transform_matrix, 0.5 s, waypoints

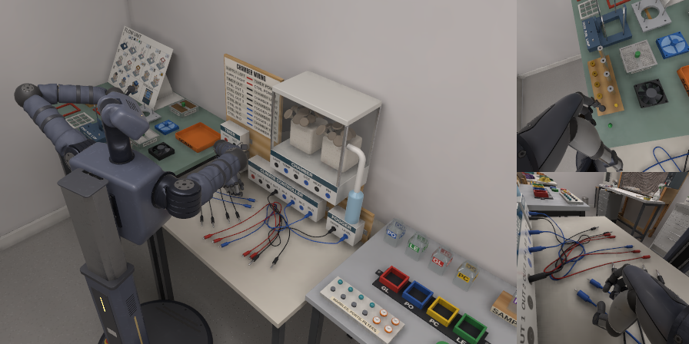R 545 -141 844, 20 -40 -90, -89 -46 0, 9, tips 18 30 106, 18 64 108, 7 43 74, -10 40 66, -21 39 59. L 414 340 1057, 17 -49 -85, 0 -87 50, 72, tips 15 12 123, 16 -106 124, 6 -44 74, -10 -40 66, -21 -39 60. Base. Camera -743 -964 2133, 69 40 -61, 51 -86 1
right matrix: 0.410 -0.890 0.200 0.545 -0.797 -0.456 -0.396 -0.141 0.444 0.003 -0.896 0.844; gripper: 0.009; thumb: 0.018 0.030 0.106; index: 0.018 0.064 0.108; middle: 0.007 0.043 0.074; ring: -0.010 0.040 0.066; little: -0.021 0.039 0.059
left matrix: 0.985 -0.002 0.174 0.414 0.086 -0.866 -0.493 0.340 0.151 0.501 -0.852 1.057; gripper: 0.072; thumb: 0.015 0.012 0.123; index: 0.016 -0.106 0.124; middle: 0.006 -0.044 0.074; ring: -0.010 -0.040 0.066; little: -0.021 -0.039 0.060
base: 0.000 0.000 0.000

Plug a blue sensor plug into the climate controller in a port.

right matrix: 0.351 -0.918 0.186 0.560 -0.825 -0.397 -0.403 -0.173 0.443 -0.012 -0.896 0.810; thumb: 0.017 0.030 0.107; index: 0.018 0.063 0.108
left matrix: 0.985 -0.002 0.174 0.414 0.086 -0.866 -0.493 0.340 0.152 0.501 -0.852 1.057; little: -0.022 -0.039 0.060
base: 0.000 0.000 0.001
